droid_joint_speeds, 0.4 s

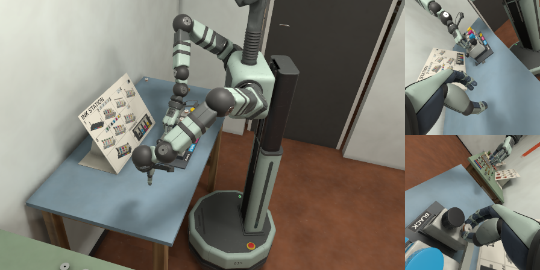R joints 125 2 48 122 17 18 -40, 375 77 941, 0 0 -100, 50 87 0, 14, tips 12 26 104, 20 53 105, 5 53 106, -8 36 47. L joints 137 44 -16 72 -35 -73 -98, 454 429 1011, 0 0 -100, 0 100 0, 39, tips 13 -14 105, 20 -65 105, 5 -65 105, -8 -34 56. Torso joints 760. Base. Camera 399 1325 1864, -11 -80 -59, -99 8 7

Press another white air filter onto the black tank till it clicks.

[-0.05, -0.02, -0.03, -0.02, -0.02, 0.04, -0.03, 1.00, 0.000, 0.000, 0.000, 0.000, 0.000, 0.000, 0.000, 0.000, 0.000, 0.000, 0.000, 0.000, 0.00, 0.00, 0.00, 0.00, 0.00, 0.00, 0.00, 0.53, 0.000, 0.000, 0.000, 0.000, 0.000, 0.000, 0.000, 0.000, 0.000, 0.000, 0.000, 0.000, 0.000, 0.000, 0.000, 0.000]
